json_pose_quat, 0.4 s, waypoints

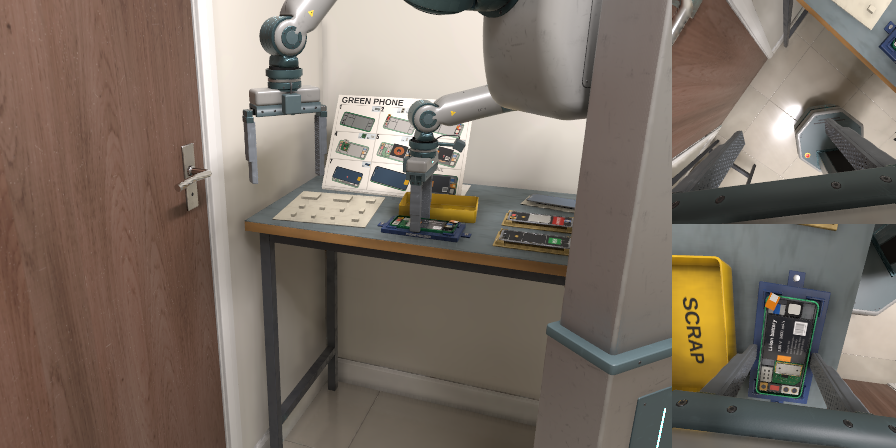R 571 -65 25, 0 0 -100, -69 73 0, 85. L 464 319 218, 0 0 -100, 0 -100 0, 128. Base. Camera -648 723 534, 86 -39 -34, -42 -91 0
{"right": {"position": [0.571, -0.065, 0.025], "rotation": [0.001, 0.370, -0.929, -0.002], "gripper": 0.085}, "left": {"position": [0.464, 0.319, 0.218], "rotation": [0.000, -1.000, 0.000, 0.001], "gripper": 0.128}, "base": [0.000, 0.000, 0.000]}

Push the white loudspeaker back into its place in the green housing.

{"right": {"position": [0.568, -0.067, 0.040], "rotation": [0.000, 0.371, -0.929, -0.002]}, "left": {"position": [0.465, 0.319, 0.217]}, "base": [0.000, 0.000, -0.001]}
